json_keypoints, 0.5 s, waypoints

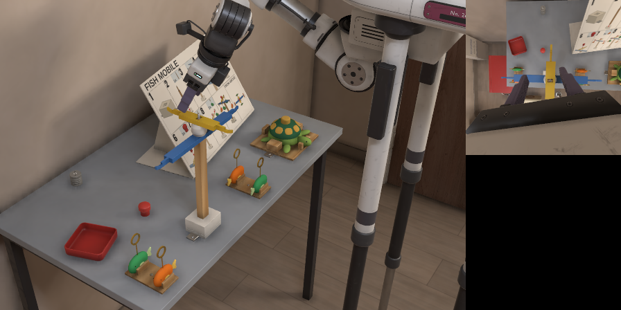R 470 379 380, 45 7 -89, 24 -97 5, 62. Base. Camera -285 1292 1040, 47 -67 -57, -82 -57 0
{"arm": {"points": [415.6, 371.6, 487.0, 459.8, 419.2, 378.1, 479.7, 339.6, 382.4]}, "base": [0.0, 0.0, 0.000]}

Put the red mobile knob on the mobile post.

{"arm": {"points": [483.8, 384.3, 495.0, 507.4, 434.5, 380.9, 555.4, 368.6, 391.5]}, "base": [-0.1, -0.4, 0.000]}
